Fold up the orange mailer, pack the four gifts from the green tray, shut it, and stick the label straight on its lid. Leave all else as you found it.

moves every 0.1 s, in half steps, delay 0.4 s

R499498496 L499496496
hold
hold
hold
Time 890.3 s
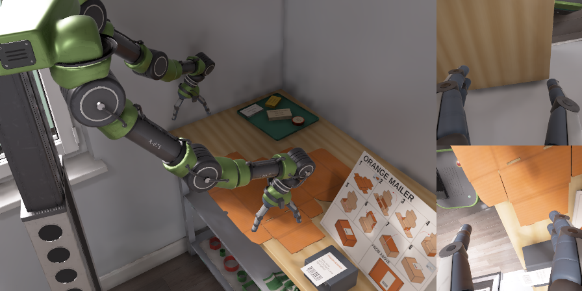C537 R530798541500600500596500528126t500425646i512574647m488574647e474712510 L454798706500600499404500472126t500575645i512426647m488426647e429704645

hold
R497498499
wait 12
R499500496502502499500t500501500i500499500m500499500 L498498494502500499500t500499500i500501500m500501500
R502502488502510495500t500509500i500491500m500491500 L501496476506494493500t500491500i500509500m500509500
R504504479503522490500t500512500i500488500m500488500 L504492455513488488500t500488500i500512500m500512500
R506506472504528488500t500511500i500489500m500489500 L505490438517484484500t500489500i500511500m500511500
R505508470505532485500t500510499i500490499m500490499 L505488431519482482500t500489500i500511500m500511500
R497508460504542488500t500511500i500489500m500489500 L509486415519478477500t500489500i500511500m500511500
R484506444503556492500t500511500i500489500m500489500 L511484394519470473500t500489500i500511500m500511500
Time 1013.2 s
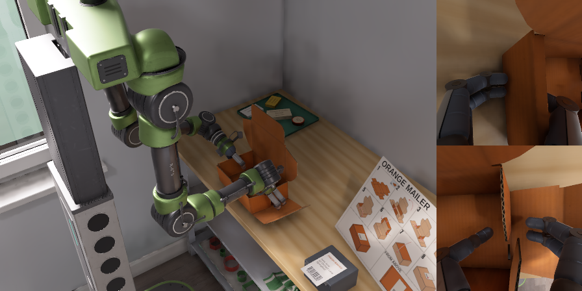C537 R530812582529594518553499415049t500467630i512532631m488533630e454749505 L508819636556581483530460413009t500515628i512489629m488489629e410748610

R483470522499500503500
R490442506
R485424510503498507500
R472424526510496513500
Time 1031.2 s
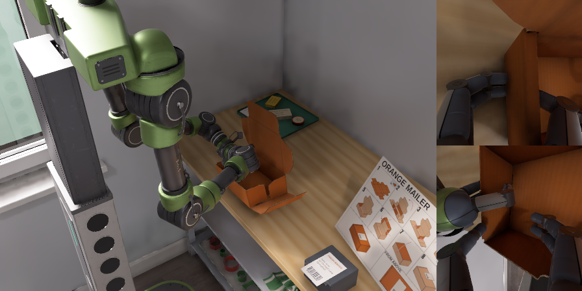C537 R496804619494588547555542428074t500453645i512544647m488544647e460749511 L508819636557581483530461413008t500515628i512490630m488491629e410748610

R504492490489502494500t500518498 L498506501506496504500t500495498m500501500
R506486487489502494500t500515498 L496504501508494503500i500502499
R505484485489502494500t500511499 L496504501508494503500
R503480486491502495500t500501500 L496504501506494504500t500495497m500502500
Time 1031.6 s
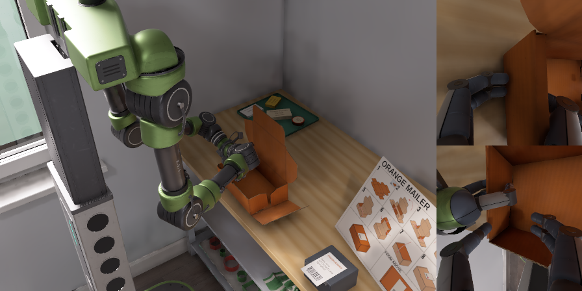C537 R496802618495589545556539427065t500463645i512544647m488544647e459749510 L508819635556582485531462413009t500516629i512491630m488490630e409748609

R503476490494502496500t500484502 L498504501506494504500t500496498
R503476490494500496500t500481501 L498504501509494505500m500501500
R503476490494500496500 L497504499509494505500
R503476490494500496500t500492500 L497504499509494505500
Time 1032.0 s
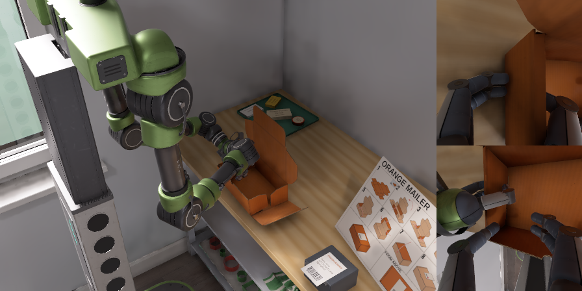C537 R497800616498592540556534424053t500475644i512544647m488544647e459749510 L508819636554584491535468412008t500516629i512491630m488490630e407748607

R503476490495502498500 L497504499509494505500
R503476490495502498500 L498504501509494505500
R501480493 L498504501509494505500
R500488496
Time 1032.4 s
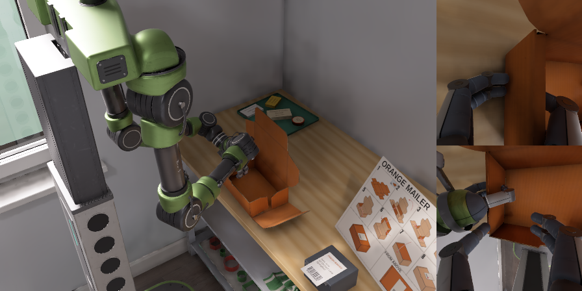C537 R498796615501593537556530423071t500457645i512544647m488544647e459749509 L508819636551586496539473412008t500516629i512491630m488490630e406749606

R499494498499500498500
hold
hold
Lt500498499i500501500m500502499
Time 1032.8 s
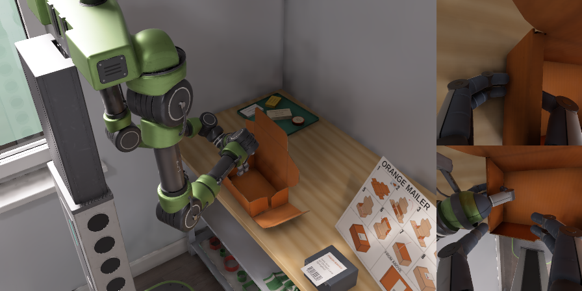C537 R498792613502594535556528422072t500455646i512544647m488544647e458749509 L508819636549587502542478412008t500515628i512491630m488490630e405749605

hold
Rt500508503i500495503m500495503
Rt500532505i500485507m500485507
Rt500555500i500472508m500472509
Rt500570486i500468506m500468506
Rt500557481i500476502m500476502
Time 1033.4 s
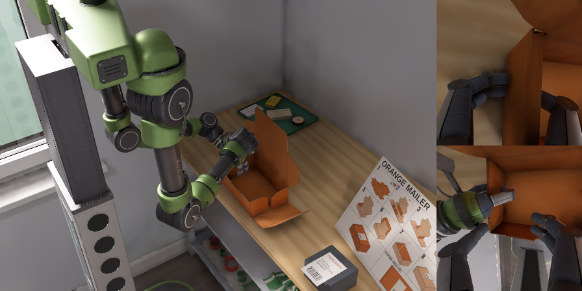C537 R499792613502594534556527422071t500456646i512544647m488544647e458749509 L508819636549587502543478412008t500515628i512491630m488490630e404749605

Ri500486500
Ri500491499m500491499
Rt500521486
R496498501t500518486i500489499m500490499 L496502500498500501500t500497499
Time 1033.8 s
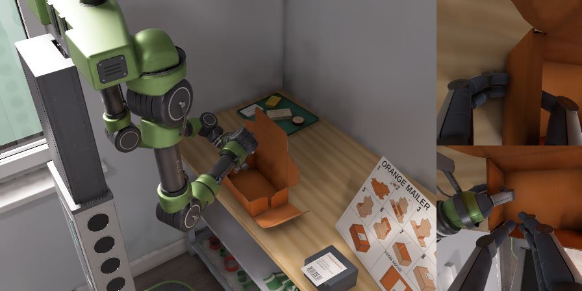C537 R499792613502594534556527422000t500517645i512520657m488520657e458749509 L508819636549587502543478412008t500515628i512491630m488490630e404749605

R489492511497502503500t500518486i500489499 L496502500489506500500m500503499
R479486523493506509500t500516488i500490499m500489499 L496502500480512499500
R474482532492508512500t500518486i500492499 L498502501473518498500
R471480535490510513500t500518485i500491499 L498502501471520497500
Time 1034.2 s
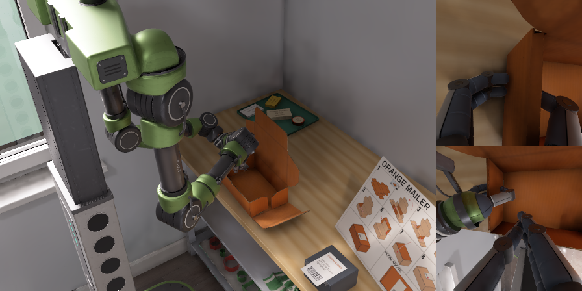C537 R498792613502594534556527422000t500522643i512524658m488524658e458749509 L508819636549587502543478412008t500515628i512491630m488490630e405749605

R471480535492508512500i500492499m500491499 L498502501473520496500
R471482535492508512500t500517485i500490499m500490499 L497500499475518497500
R475490534493506509500t500517485 L497500499482512499500
R480500530494504507500t500516485m500491499 L499502498492506501500
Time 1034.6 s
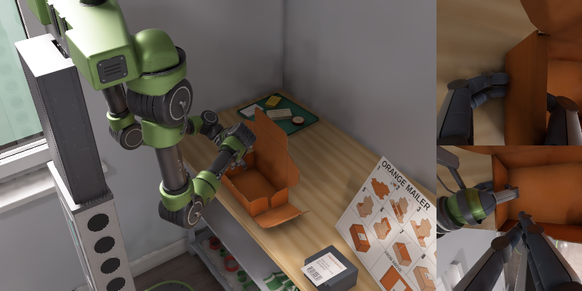C537 R495790618498595530551527418000t500522643i512525658m488525658e461748513 L508819636549586487535466412009t500516629i512491630m488490630e410748609

R484508526494502507500i500491499 L499502498499502503500
R486512525t500516486 L499504496503500503500
R486514525495500504500t500516486i500492499m500492499 L499504496506498504500
R486512525497500503500i500492499m500493499 L499504498506496504500
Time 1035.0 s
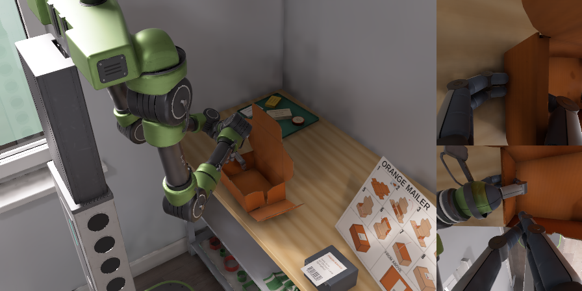C537 R490788624494596526547526415000t500522642i512525658m488525658e463748518 L508819636549583474528457414009t500516629i512490630m488490630e415747614

R490508517497500503500t500515485
R495504509i500491499
Rm500494500
Ri500490499m500494500
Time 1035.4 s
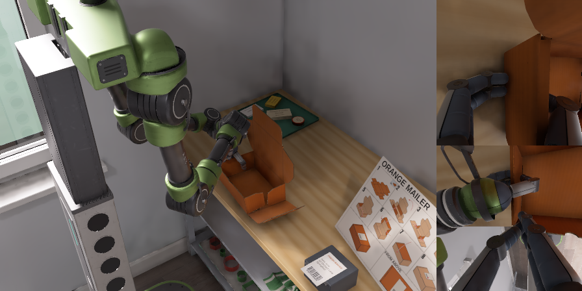C537 R488790628491597523546524414000t500522641i512524658m488524658e464747522 L508819636547585477529460413009t500516629i512490630m488490630e414747613

Rt500515486i500492499
hold
Rt500515486i500493499m500491499
Ri500493499
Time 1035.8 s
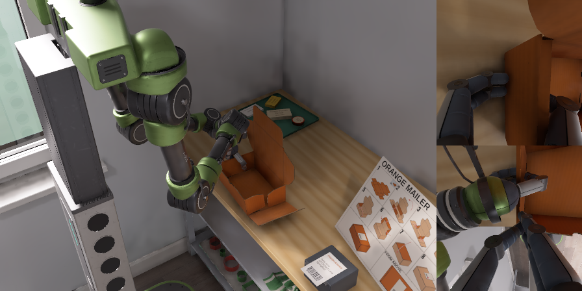C537 R488791630490597522545524414000t500521640i512524658m488525658e465747524 L508819636547585478530461413009t500516629i512491630m488490630e414747612

R499500496t500515487i500492499m500491499
Rt500515487m500491499
hold
Li500501501
Rt500514488
Rm500492499
hold
R499502503500502500500t500514488 Lm500502498
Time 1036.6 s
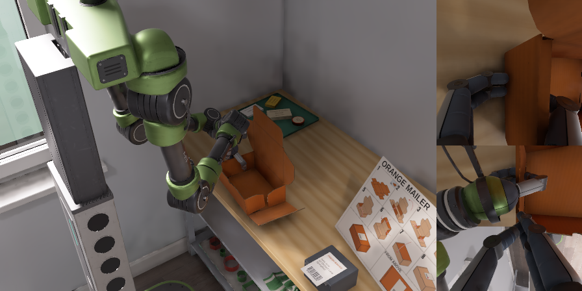C537 R488791629490597522545524414000t500520641i512522657m488523658e465747523 L508819636547585478530461413009t500516629i512490631m488490630e414747613

R496504512501508502500t500514489
R495508515501510502500m500492498 Lt500497498
R496510510m500492498 Lm500502499
R498512505500504500500t500514489m500493498 L497502499t500496498i500501499
R500514500m500493497 Lt500495498i500502499m500503499
R499514498t500514490 Lt500494497
R500512496
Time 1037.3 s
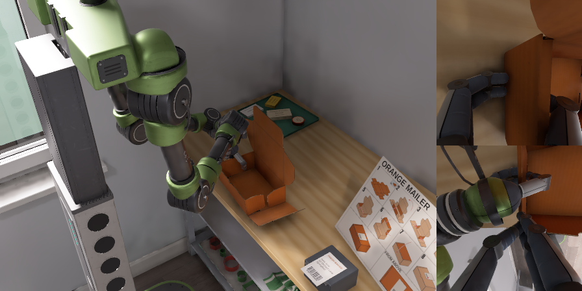C537 R487792631490597523541525412000t500519641i512522657m488523658e465747524 L508819636547585478530461413009t500516629i512490631m488490630e414747612

R501510493t500512490m500497499
R503514490i500492499m500496500 Lt500495498
Rt500511489i500490499m500496500
Ri500489499m500494499
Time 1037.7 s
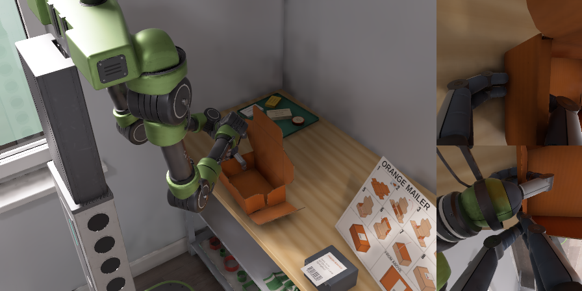C537 R487794632491597523541525412000t500521640i512521657m488522656e465747524 L508819636547585478530461413009t500516629i512490631m488490630e414747613

Ri500489499m500496499
Ri500487498m500497500 Lt500496498m500503499
Ri500486498
Ri500485497 Lm500502499
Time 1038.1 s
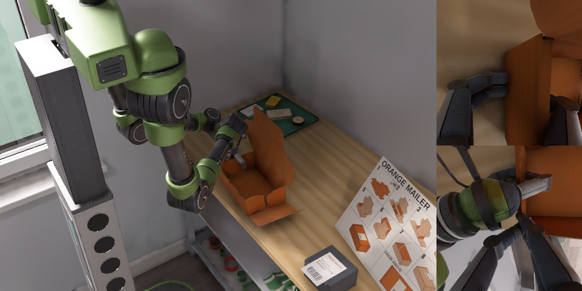C537 R488794631491597523541525412000t500520640i512519657m488521656e465747524 L508819636547585478530461413009t500516629i512490631m488490630e414747613

Rt500513489i500485497
Ri500484496
Ri500483496m500499501
Ri500482496
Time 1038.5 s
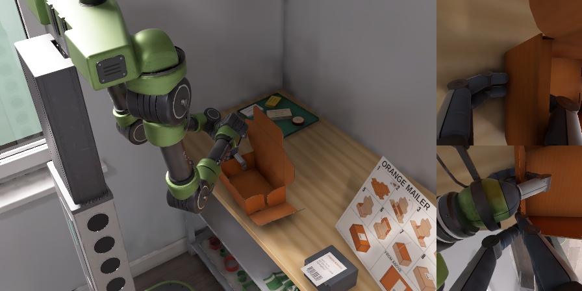C537 R488794631491597523541525412000t500519641i512518657m488519656e465747524 L508819636547585478530461413009t500516629i512490631m488490630e414747613

R499510496t500513488i500493499m500499501
Ri500495500m500498500
R500514494501500497500i500496500m500496500
R499518492502500495500t500514487i500496499
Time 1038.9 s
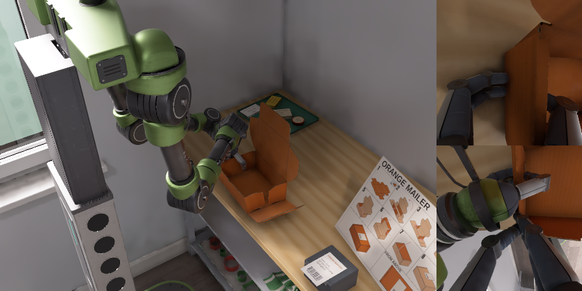C537 R488795631491597523541524412000t500518640i512515656m488522658e465747524 L508819636547585478530461413009t500515629i512490631m488490630e414747613

R500522489503500492500t500514488i500495499
R500524489i500495499
Rm500498499
R500522494499498498500t500515488i500495499
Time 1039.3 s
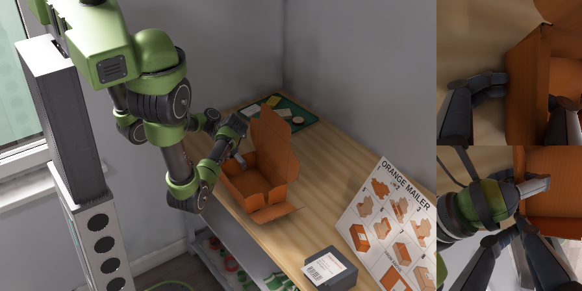C537 R488795631492597524541525412000t500518640i512516657m488522658e464747523 L508819636547585478530461413009t500516629i512490631m488489630e414747613

Ri500494499m500500499
Rt500514489m500494499
Ri500494499
R499520498501500502500t500514490i500493499m500493499
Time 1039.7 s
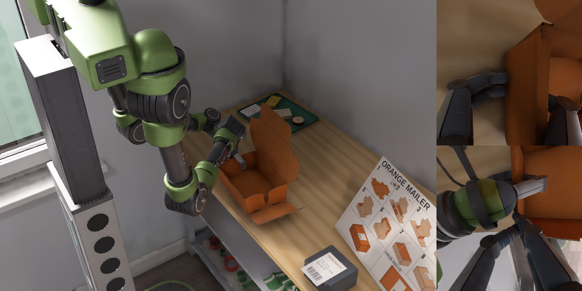C537 R488795630495597525542524412000t500518640i512513656m488521657e463747522 L508819636547585478530461413009t500516629i512490631m488489630e414747613

Rm500494499
Ri500493498m500495499 Li500503498m500502500
R500520496t500515490
R500514496i500493497
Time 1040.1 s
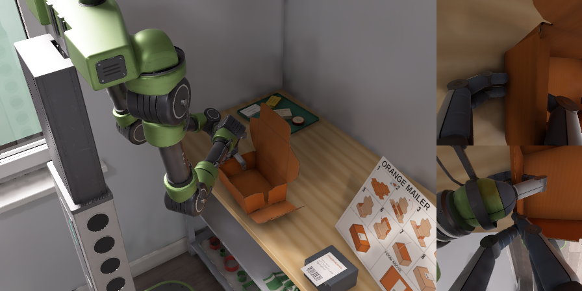C537 R488795630496597525542524413000t500518640i512512656m488520657e463747521 L508819636547585478530461413009t500516629i512490631m488489630e414747613

R500504494i500492497m500494499
R501492493 Lt500497499m500501500
R501480491t500513489i500491498m500493500
R505472485498500501500i500497501 L499502498500500500500
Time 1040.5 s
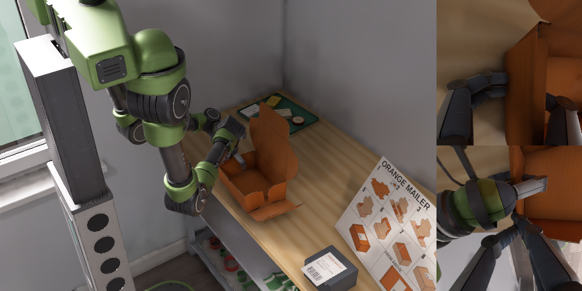C537 R488795630496597525542525413000t500519641i512512655m488520657e463747521 L508819636547585478530461413009t500515629i512490631m488490630e414747613

R507468475497500499500i500500501m500493500 L499502498503500501500t500496498
R512476465495500498500t500513489i500500501m500495500
R517488452492500497500t500513489i500499500m500492499 L499502498505500502500
R523498444490500496500i500499500 L499502498506498504500
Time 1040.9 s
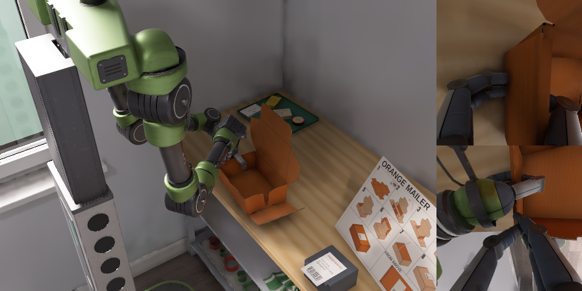C537 R488793629495597525542524413000t500520640i512516656m488524658e463748521 L508819636547586478530461413009t500516629i512490630m488490630e414747612

R523504439487500494500t500513490i500499500m500494499 L497502499509498505500
R523506439487502494500m500496499 L497502499509498505500
R523506439487502494500t500512491i500499500m500497499 L497502499509498505500
R523506439487502494500t500512491i500497499 L497504499507498506500
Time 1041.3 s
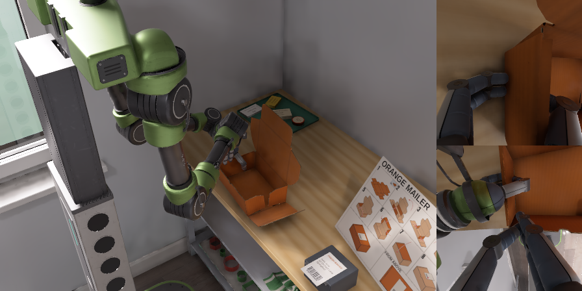C537 R491790621497598521542520412000t500521640i512520657m488523658e462748517 L508819636545587480531464412009t500516629i512490630m488490630e413747612

R524506441487500494500i500495499m500496499 L498504501507498506500t500496498
R517504452490500496500t500511492i500497499 L498502501506498504500
R510502470i500492497m500495499
Rm500494498 L497502499503500501500
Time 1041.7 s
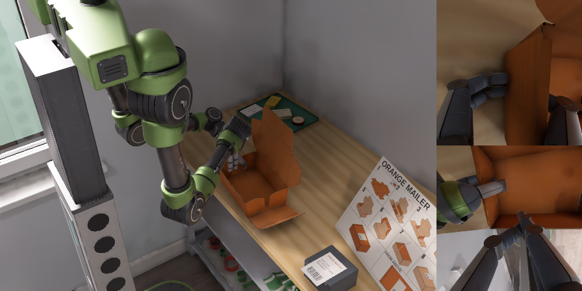C537 R495792611500599514542512410000t500522639i512523658m488524657e460748513 L508820636543589485533469411009t500516629i512490630m488490630e412748611

Rt500510493i500491497m500494499
Ri500494499m500493499
Rt500510492m500493499
Rt500505496i500495500m500495500
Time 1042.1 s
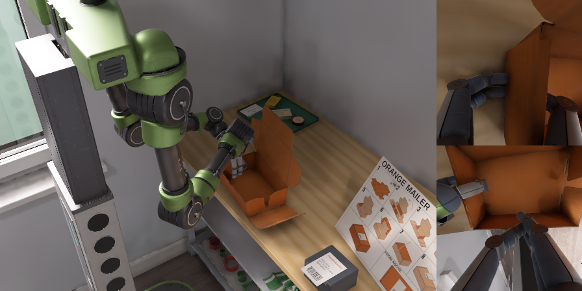C537 R498792605502600509542508410000t500523639i512521656m488524657e459749511 L508820636541590488534472410008t500515629i512491630m488490630e412748610

Rt500493503i500505501m500505501
Rt500462515i500527500m500526499
Rt500428516i500541496m500539495
Rt500410505i500551490m500547489
Rt500428493i500535491m500533491
Ri500521493m500519493
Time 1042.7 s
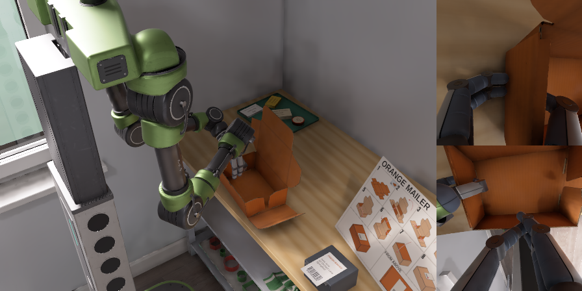C537 R498792605502600509542508410000t500517642i512525657m488530657e459749511 L508820636541590488534472410008t500515628i512491630m488490630e412748610

Rm500507497
Rt500495498i500502499
R499500503495500498500i500501499m500500499
R494498511482500492500t500501500
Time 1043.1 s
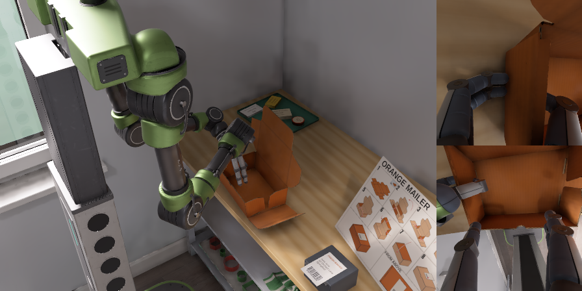C537 R498792605502600509542508410126t500428648i512574648m488574648e459749511 L508820636541590488534472410008t500515628i512491630m488490630e412748610

R488496524468502485500i500499499m500499500
R485496532458504480500
R485496532457504479500 L498502501
R489500522468502485500m500499500
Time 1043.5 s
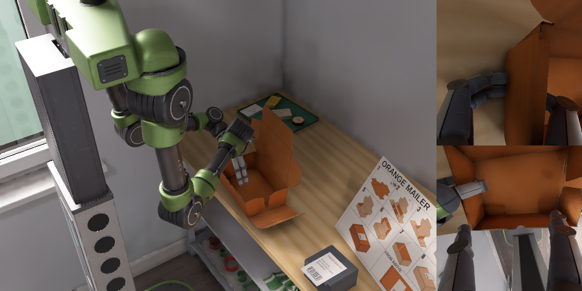C537 R498792605503600506542504409126t500423646i512576647m488575647e460749512 L508820636541590488534472410008t500515628i512491630m488490630e412748610

R494504511t500501500
R496510501
R499510498500500500500i500499500
R499510498
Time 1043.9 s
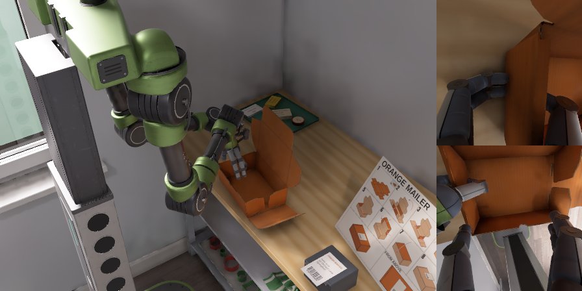C537 R496792610514597483540478411126t500424646i512574647m488575647e464747524 L508820636541590488534472410008t500515628i512491630m488490630e412748610

R499510498
R499508498
R499510496
hold
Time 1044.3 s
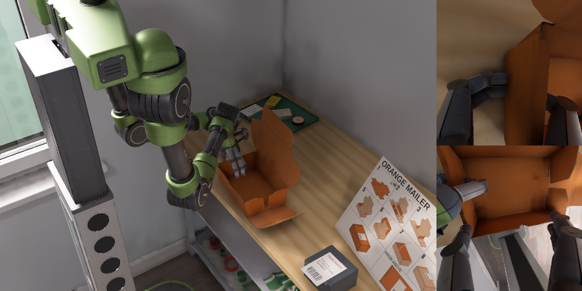C537 R496794610515597480539476411126t500425646i512574647m488574647e464747526 L508820636541590488534472410008t500515628i512491630m488490630e412748610

hold
hold
hold
Rt500500499
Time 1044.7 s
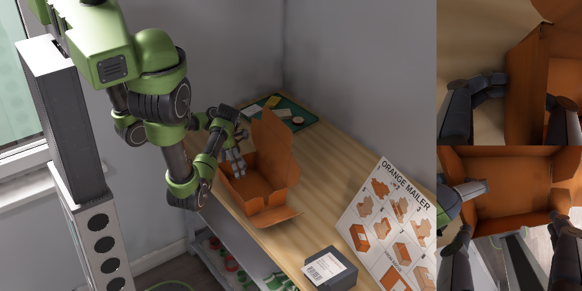C537 R496794610514597482540477411126t500425646i512573647m488574647e464747525 L508820636541590488534472410008t500515628i512491630m488490630e412748610

Lm500502499
hold
hold
hold
R500508496
